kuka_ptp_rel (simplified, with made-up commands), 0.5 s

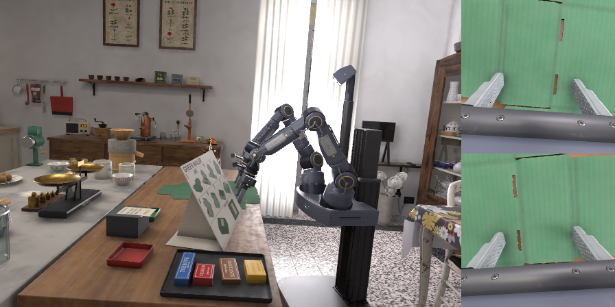R joints -17 34 -4 105 -46 34 55, 525 -142 18, 35 -5 -94, -14 -99 0, 100. L joints -15 38 -4 97 -34 32 27, 561 125 18, 35 -5 -94, -14 -99 0, 100. Torso joints 460. Base. Camera 866 1660 463, -16 -98 -15, -99 15 6

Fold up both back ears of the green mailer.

R: PTP_REL {A1 -1.44, A2 -5.92, A3 0.79, A4 9.92, A5 -2.28, A6 -3.34, A7 -2.04}
L: PTP_REL {A1 -11.19, A2 -9.51, A3 -9.83, A4 18.01, A5 -5.57, A6 -5.80, A7 17.20}
L: GRIP(100.0)
